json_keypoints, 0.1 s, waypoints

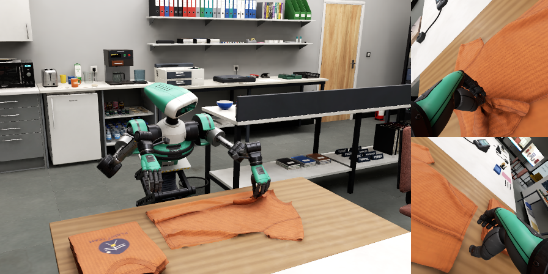R 670 -285 171, 1 0 -100, 100 -1 1, 57, tips 15 11 124, 21 83 125, 4 83 125, -12 83 122, -28 85 110. L 737 187 74, -21 1 -98, -98 1 21, 0, tips 15 -40 124, 23 -52 126, 5 -51 127, -13 -47 122, -27 -49 110. Base. Camera 2192 -777 819, -87 42 -26, 43 90 1
{"right": {"points": [669.2, -285.3, 291.1, 631.8, -284.7, 170.8, 708.4, -285.2, 171.4], "thumb": [14.7, 11.1, 123.9], "index": [21.2, 82.6, 125.2], "middle": [4.0, 82.9, 125.4], "ring": [-12.2, 82.9, 121.9], "little": [-27.8, 85.2, 109.5]}, "left": {"points": [762.1, 185.1, 191.5, 727.5, 187.0, 76.2, 747.0, 186.8, 72.0], "thumb": [14.9, -39.9, 124.4], "index": [22.6, -52.2, 126.1], "middle": [5.2, -50.7, 127.4], "ring": [-12.7, -46.8, 121.8], "little": [-27.3, -49.2, 109.6]}, "base": [0.0, 0.0, 0.000]}

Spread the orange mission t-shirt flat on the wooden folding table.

{"right": {"points": [670.2, -285.1, 291.2, 631.7, -284.8, 171.3, 708.1, -284.9, 171.1], "thumb": [14.8, 10.9, 123.9], "index": [21.2, 82.8, 125.2], "middle": [4.0, 83.0, 125.4], "ring": [-12.1, 83.1, 122.0], "little": [-27.7, 84.9, 109.5]}, "left": {"points": [762.3, 185.1, 191.3, 727.4, 186.9, 76.0, 747.8, 186.7, 71.7], "thumb": [19.7, -76.8, 103.9], "index": [18.7, -31.2, 115.5], "middle": [5.4, -36.5, 118.9], "ring": [-12.7, -47.6, 121.8], "little": [-27.1, -49.6, 109.6]}, "base": [0.8, 0.0, 0.000]}
